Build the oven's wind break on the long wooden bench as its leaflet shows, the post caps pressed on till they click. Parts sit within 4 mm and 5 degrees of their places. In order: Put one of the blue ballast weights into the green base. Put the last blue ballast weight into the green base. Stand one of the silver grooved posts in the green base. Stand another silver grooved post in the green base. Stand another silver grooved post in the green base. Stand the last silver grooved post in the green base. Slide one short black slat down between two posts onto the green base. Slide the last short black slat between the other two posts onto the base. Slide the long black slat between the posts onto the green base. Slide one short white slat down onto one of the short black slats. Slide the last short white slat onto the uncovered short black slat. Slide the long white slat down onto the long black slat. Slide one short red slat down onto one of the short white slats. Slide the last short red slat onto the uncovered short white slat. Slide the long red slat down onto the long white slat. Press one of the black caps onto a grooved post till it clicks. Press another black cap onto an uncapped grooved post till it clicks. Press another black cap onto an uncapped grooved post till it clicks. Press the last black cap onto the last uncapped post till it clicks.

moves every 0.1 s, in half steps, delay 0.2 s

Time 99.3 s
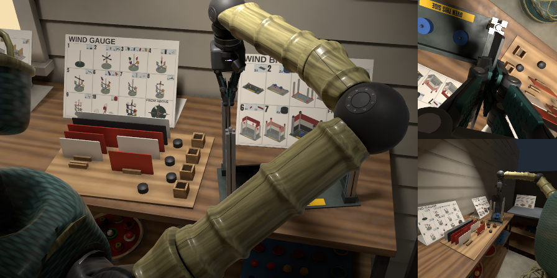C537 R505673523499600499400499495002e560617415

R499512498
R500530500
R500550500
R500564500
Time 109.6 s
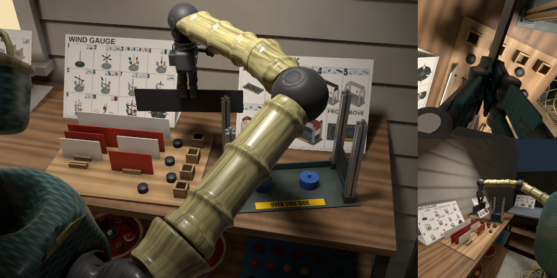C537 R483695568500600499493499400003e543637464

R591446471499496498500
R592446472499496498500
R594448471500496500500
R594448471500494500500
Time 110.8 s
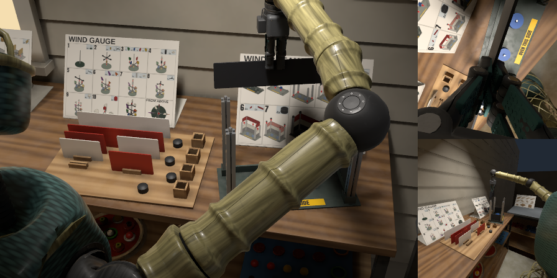C537 R544664548500600499505499400003e562632433

R512522497
R497514502
hold
hold
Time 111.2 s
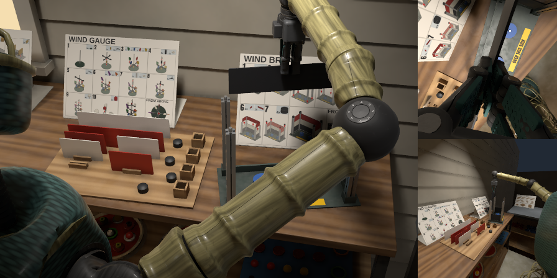C537 R547668547501600498505498400003e564634431

hold
hold
R497498499
R494498499
hold
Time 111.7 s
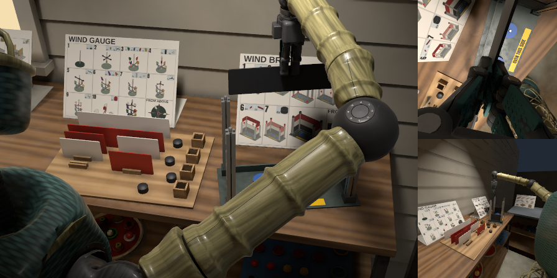C537 R547668547501600498505498400003e564634431

hold
hold
R498500501
R498504501
R498506501
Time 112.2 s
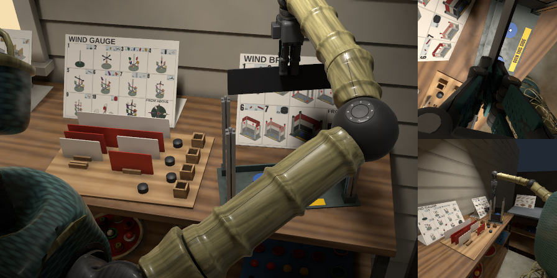C537 R547668547501600499505498400003e564634431

R499508498
R499508498
R498510501
R498510501
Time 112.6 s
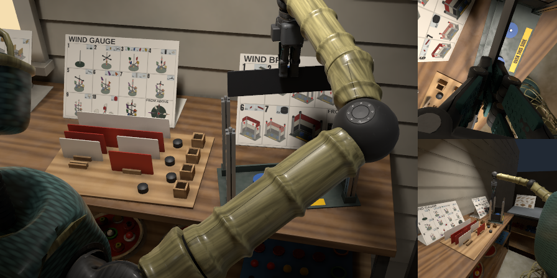C537 R547670547501600499505498400003e564635431

R497508499
R499506498
R500508500e504512499
R498506501
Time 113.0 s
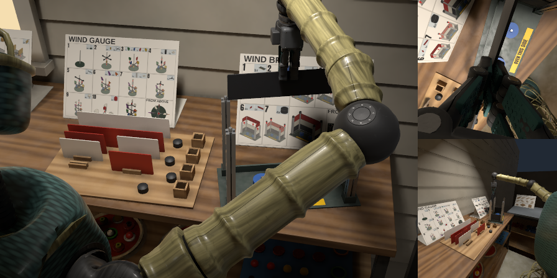C537 R547673547501600498505498400003e565636431

hold
hold
hold
hold
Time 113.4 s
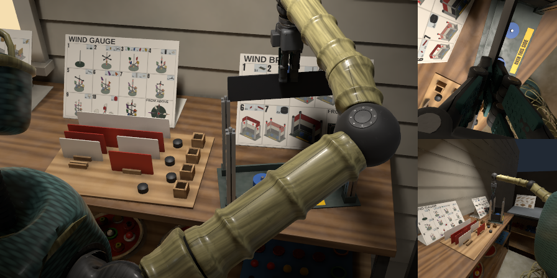C537 R547673547501600498505498400003e565637431

R500512500
R499528498
R499550498
R500564500
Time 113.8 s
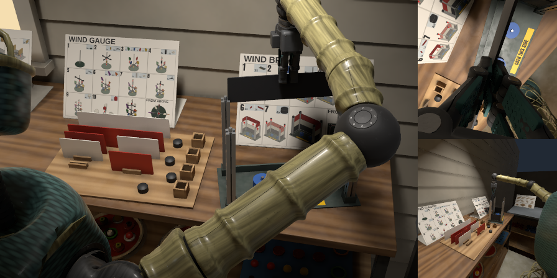C537 R547676547501600499505498400003e566638431

R500572500
R498572501
R497572499
R499572498
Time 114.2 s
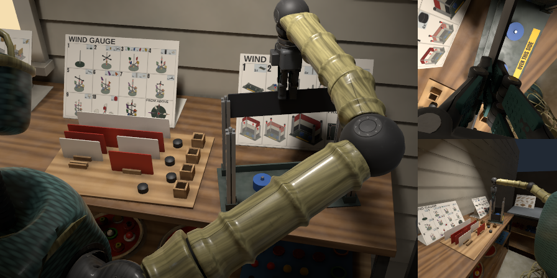C537 R547694547501600498505498400003e568644430

R499572498
R500572500
R498572501
R497570499
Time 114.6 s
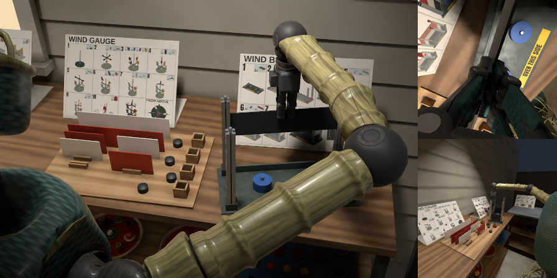C537 R547708547501600498505498400003e571650430

R499564498e510534501
R499558498
R500544500
R500534500
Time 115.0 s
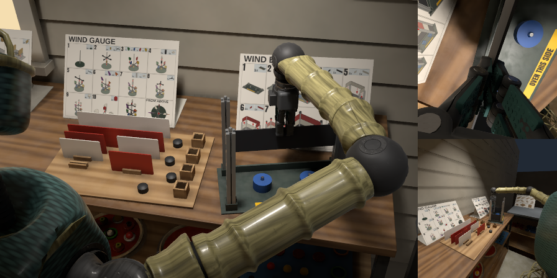C537 R547722547501600498505498400003e572657430

R499528498
R497530499
R498528501
R498522501
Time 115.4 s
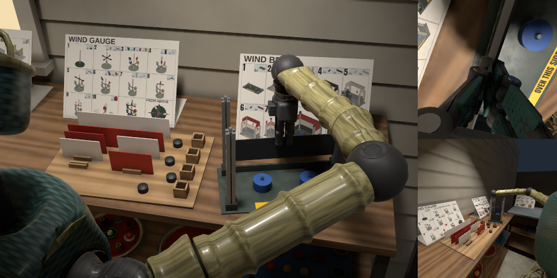C537 R547730547501600499505498400003e573660431

R500510500
hold
hold
hold
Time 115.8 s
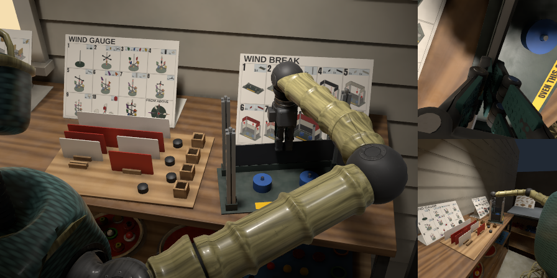C537 R547733547501600498505498400003e573661431

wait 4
R500498500500500500510
hold
hold
hold
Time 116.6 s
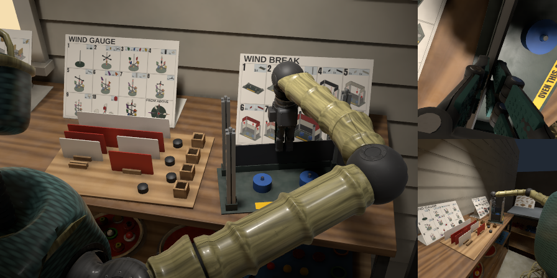C537 R547733547501600498505498400016e573661431

hold
hold
R497486499
R497470499
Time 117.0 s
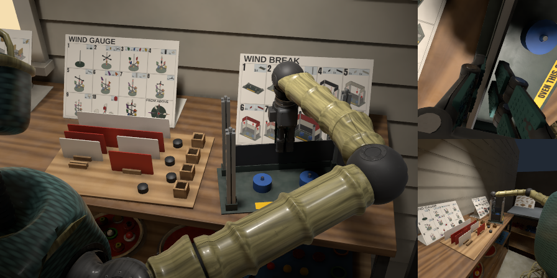C537 R547733547501600498505498400016e573661431

R496444501
R491424501500500500510
R473412503500502500500
R457408507500504500500
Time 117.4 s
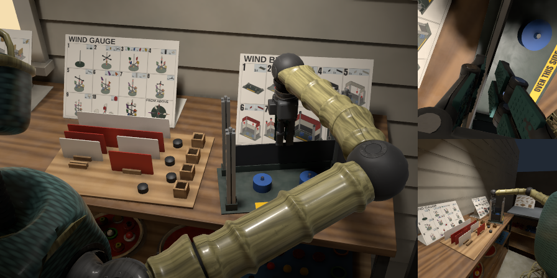C537 R546722547501600499505499400016e572656430

R443410509500504500500
R437412511500504500500e477462520
R437412511500504500500e475462524
R436414509498506501500
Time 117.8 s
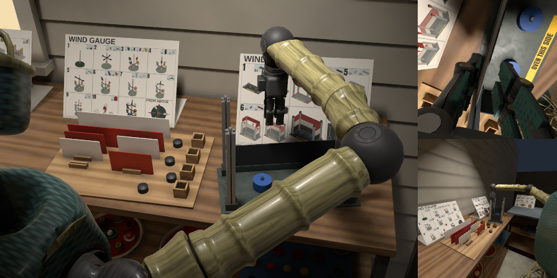C537 R535703549501600499502499400026e568647433

R435412510500506500500
R432416509500504500500
R426426511500504500500
R416442515500506500500
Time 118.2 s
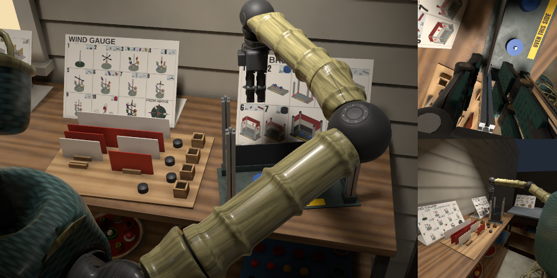C537 R520682551501600499498499400026e562638438

R406470517500506500500
R398496517500506500500
R399522514500506500500
R402540515
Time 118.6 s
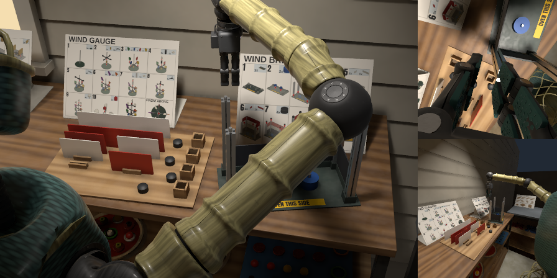C537 R502677554501600499494499400026e553631446

R409556515501504502500e473516547
R415564516501506502500
R417568512498506501500
R415564513500506500500
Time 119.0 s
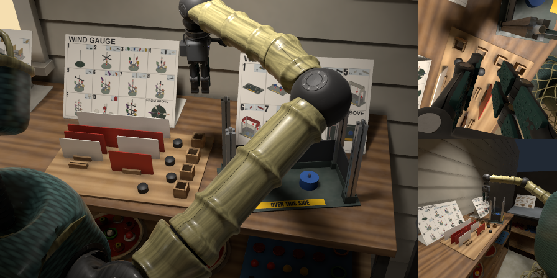C537 R483688558501600499490499400026e547633456

R415566513501504502500
R417566512501504502500
R418566514501506502500
R416564515
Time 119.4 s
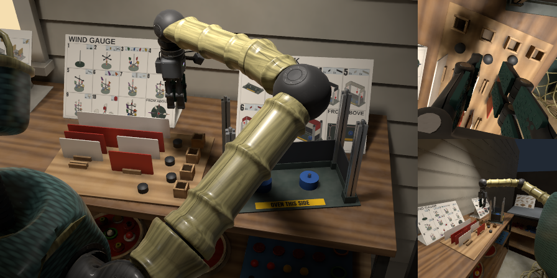C537 R465702560501600499487499401026e539636467

R415566513500504500500
R417566512500506500500
R426562511501506502500
R439556509
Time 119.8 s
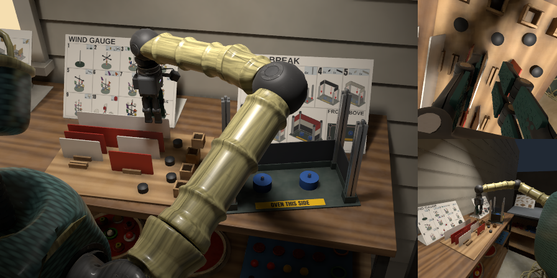C537 R447717564501600499483499402026e529640478

R463544506503502501500
R484532501
R497516499
hold
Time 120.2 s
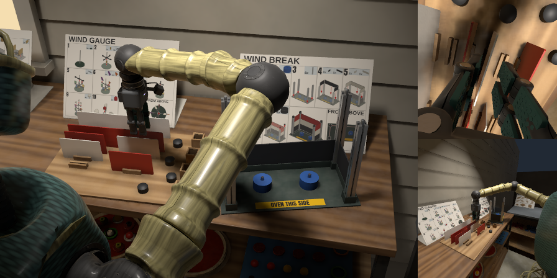C537 R438727565501600500481500402026e523644484

hold
hold
R500512500500500500495
R501524502
R501538502
